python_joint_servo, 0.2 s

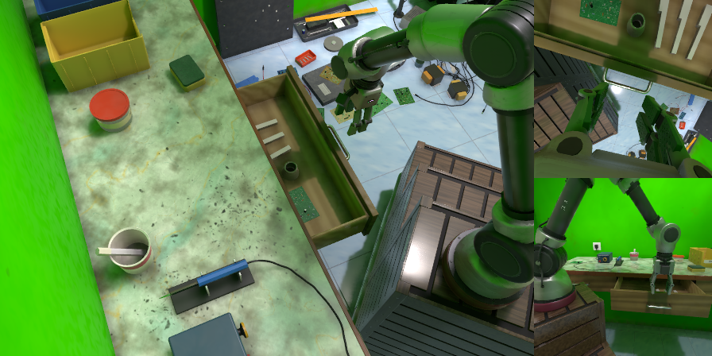R joints 118 25 117 7 37 -79, -6 -480 155, 5 -6 -100, -70 -71 0, 58. Camera 773 -411 1192, -45 -17 -88, -37 93 1
arm.servo_j([2.056, 0.430, 2.044, 0.126, 0.643, -1.375])
arm.gripper.move(0.058)

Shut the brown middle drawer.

arm.servo_j([2.113, 0.488, 2.063, 0.125, 0.573, -1.435])
